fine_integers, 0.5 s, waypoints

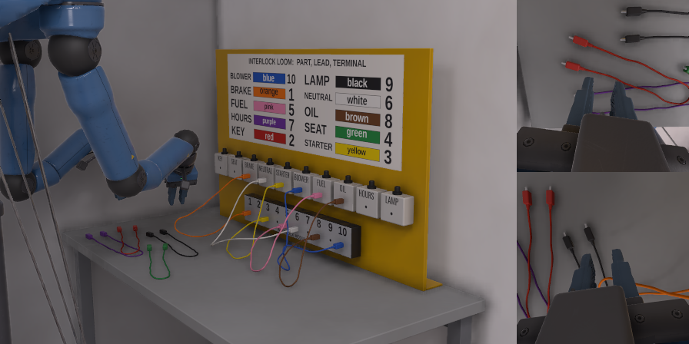R 508 165 123, 8 50 -87, 99 -17 -1, 24. L 375 290 135, 25 -4 -97, -17 -98 0, 24. Base. Camera -450 -1723 596, 55 82 -18, 83 -56 -2
50847,16456,12337,-20968,-17709,-5584,2383,37501,28976,13508,30830,-2695,3971,2438,0,0,0

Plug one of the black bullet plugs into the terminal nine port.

49030,22333,5535,-19080,-19051,-5374,2383,37482,28969,13517,30821,-2696,3976,2438,19,4,5
